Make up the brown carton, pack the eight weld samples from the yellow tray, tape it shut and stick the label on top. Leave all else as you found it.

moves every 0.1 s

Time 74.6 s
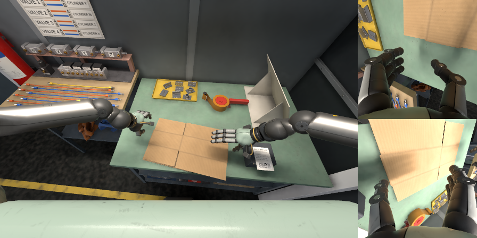C555 R554659322444582514420443519126t500425645i523574647m500574647r477574647e639561264 L452664356516586548482550415060t500539645i523463647m500462646r477463647e376571292 E500555

hold
hold
R502520499500501500500 L507520503500500499500e510509508
R505539499 L513539506e519519513
R505536500 L510536505
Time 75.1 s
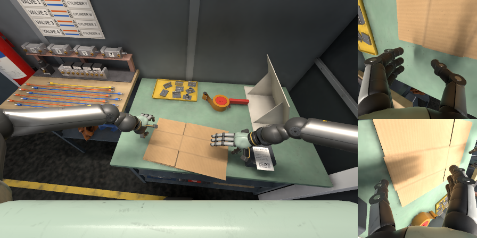C555 R555670322444582514421443520126t500425645i523574647m500574647r477574647e638564267 L456675358517587547482550415060t500539645i523463647m500462646r477463647e380575296 E500555

R502522501500500499500 L504522502
R499514499 L500513498
R498510497 L499510497
R499506498 L499506498
R500506498 Lt500502500
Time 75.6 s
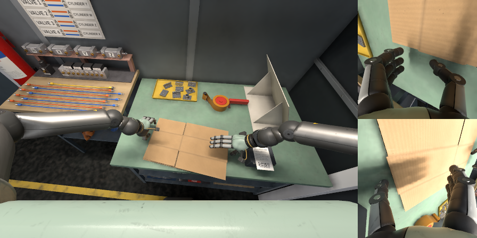C555 R555675323446583514419444519126t500425645i523574647m500574647r477574647e636567271 L456680358517586547482550415056t500536644i523463647m500462646r477463647e383579297 E500555

Lt500504501
Lt500506501
R499504498t500498499 L499503501
R499500498 L500500501t500507501
R498496499t500497499 L501497500t500508501
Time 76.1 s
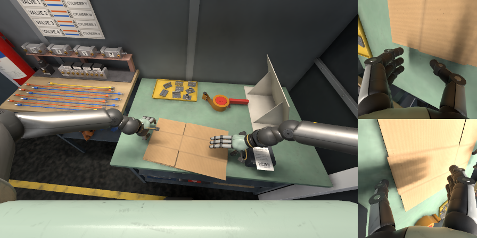C555 R555674323447583514419445520126t500425645i523574647m500574647r477574647e636567270 L456680358517587547482549415058t500537644i523463647m500462646r477463647e382579297 E500555

R495496500 L504497498
R492497500t500499500 L507498496t500506501
R491498500t500501500 L509499496
R492498501500500501500 L508500497500500499500
R494499501 L503501498498500492500
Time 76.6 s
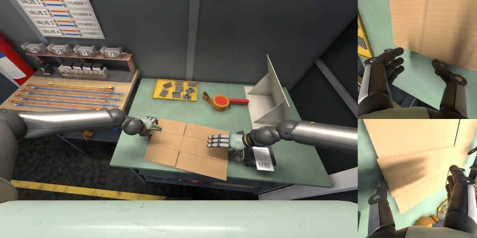C555 R552674323445582514420443520126t500421643i523574647m500574647r477574647e635568271 L459679357518587547483550415062t500541645i523463647m500462646r477463647e383579297 E500555

R496498500t500502501 L499501498496500485500
R497496499 L497502498496500482500t500502500e485499485
R497494500t500506503 L497502499496500481500
R497492500t500508504 L498502499496500480500
R497491500t500509504 L499502499496500480500
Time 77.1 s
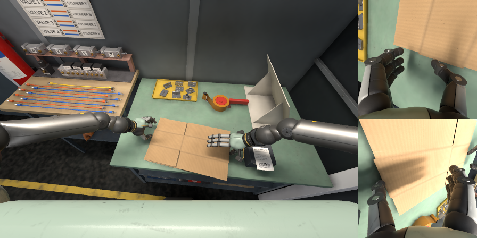C555 R551672323445583513420444521126t500418642i523574647m500574647r477574647e635567271 L457679357545580540498546411060t500539645i523463647m500462646r477463647e376579289 E500555

R496490501t500511505 L499503499496500481500
R495489501t500512505 L500503499496500481500
R493486501t500513506 L501503499496500481500
R491484502t500515506e500493503 L502503498496500483500t500504501
R489478503t500516507 L503501498498499489500
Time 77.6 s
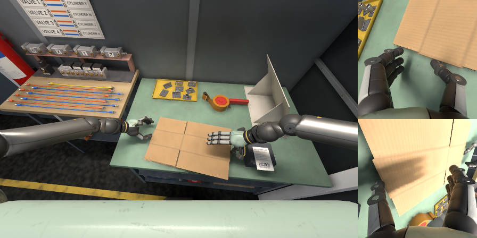C555 R550665323446583513419445521126t500417642i523574647m500574647r477574647e636565270 L455681358567566534510537408058t500538645i523463647m500462646r477463647e374583284 E500555

R486472503t500518507 L504499498
R483467503t500520508 L505498498500500498500
R479464504t500522509 L505498498t500507501
R474467506501500501500t500523509 L506497498
R472473506500500498500t500521507 L504497498
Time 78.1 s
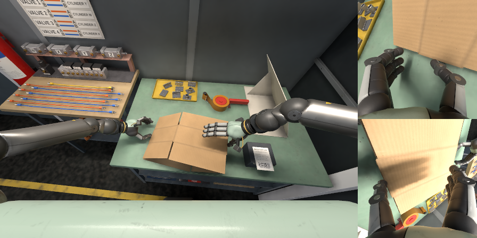C555 R542649326448585514418447521126t500423644i523574647m500574647r477574647e636560272 L454681358568565534511538408059t500538645i523463647m500462646r477463647e373584284 E500555

R468478507499499497500 L503497499t500507500
R465483507498499496500e477491540 L503497499
R464487507498500495500t500519506e473490542 L503497499
R464490507499500495500 L504497499
R465494506499499495500 L503497499
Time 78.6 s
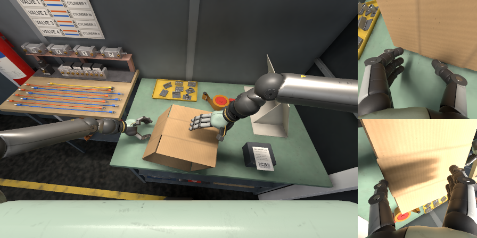C555 R528640330463592510410462523126t500424645i523574647m500574647r477574647e623554293 L453680358568565534511538408062t500541645i523463647m500462646r477463647e373583283 E500555

R465496506499499495500 L503498499
R467499506499500497500 Lt500503501
R469500505499500498500 L502498500t500502501
R475501504499500499500t500513504 Lt500501500
R480497504500500499500t500505502 Lt500499500
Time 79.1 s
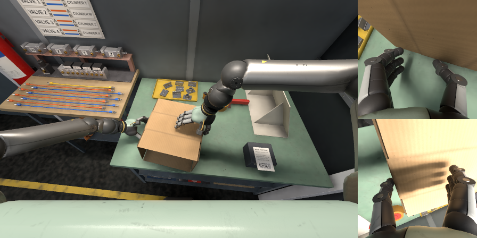C556 R514639332473596507407472524117t500439650i523574647m500574647r477574647e604550309 L454680358569564534511537408064t500544645i523463647m500462646r477463647e374583282 E500555

R484497503500500499500t500499500 Lt500498500
R486499502500500498500t500496499 Lt500497500
R490504501498500493500t500494498
R494508501497500488500t500493498e463492517 Lt500497500
R496508500498500490500t500493497 Lt500497499
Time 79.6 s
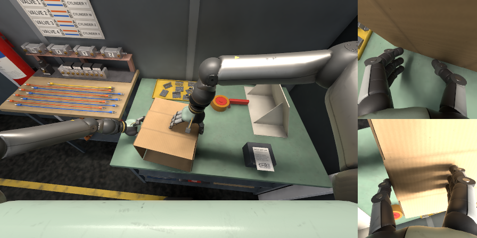C556 R508641334485599503404485524125t500431648i523574647m500574647r477574647e589549317 L454680358569564534511537408061t500541645i523463647m500462646r477463647e374584282 E500555

R498505500499500494500t500493497
R502504498t500494497
R503503498500500498500
hold
Ri500498501m500498501r500498501
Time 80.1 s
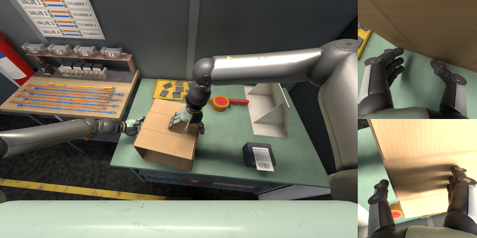C555 R508642334488599503404488524126t500425645i523576646m500576646r477576646e585549318 L454680358569564534511537408059t500538644i523463647m500462646r477463647e374584283 E500555

R502503498t500499500i500497501m500497501 Lt500501500
R504505498r500497501
R506507498 L500498498501500500500t500501501
Ri500496502m500496502r500496502 L496492490507503501500
Ri500495502m500495502r500495502 L490486482512507502500
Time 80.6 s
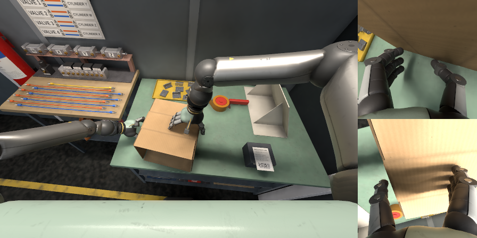C555 R508643334487599504404486524126t500424645i523577645m500577645r477577645e586549318 L452678355569562536508543410060t500539645i523463647m500462646r477463647e372583281 E500555

Ri500493503m500494503 L486484478515509503500
R503505498m500493503r500494503 L486483478516509502500
Ri500493503r500494503 L486483478516509502500
Ri500493503m500493503r500493503 L487483480515510502500
Ri500493503 L489485480515510502500
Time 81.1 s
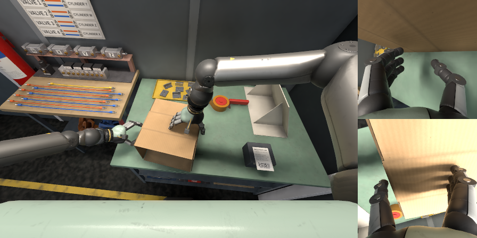C555 R508642335486599504404486524126t500424645i523575646m500575646r477575647e587549318 L445669345573554541491568427060t500540645i523463647m500462646r477463647e363576269 E500555

Ri500493503m500493503 L490487480516509502500
Ri500493503r500494502 L492492480516509503500
Ri500493503 L494497481515509503500
L496501481515509502500
Rm500494502 L497503481516509502500
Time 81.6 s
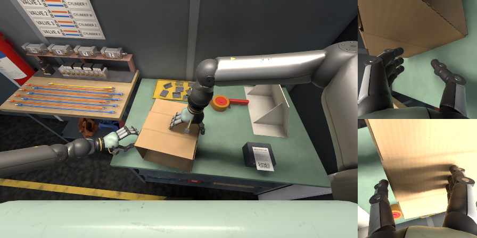C555 R508642335486599504404485524126t500424645i523574647m500574647r477574647e587549318 L441667334578545543477585453060t500540645i523463647m500462646r477463647e359574261 E500555

L498503482516509502500e499501498
L498502483515509502500
Rr500495501 L497502483515510503500
Ri500494502 L499503482514509503500
Rm500495501r500496501 L509502485509504501500
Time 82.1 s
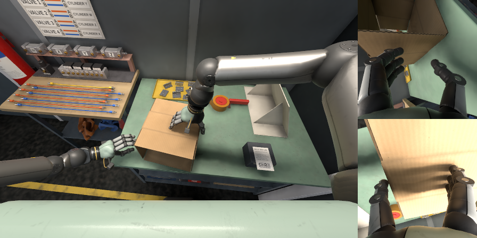C555 R508642335486599504404485524126t500424645i523573647m500573647r477573647e588549318 L440668325583538541467593482060t500540645i523463647m500462646r477463647e359574259 E500555

L520500488503498500500
L529500489501490500500
L534501487500485500500
Rm500497502r500498502 L538503491499482500500i500499500
Ri500497501r500498501 L539505498500481500500i500498500
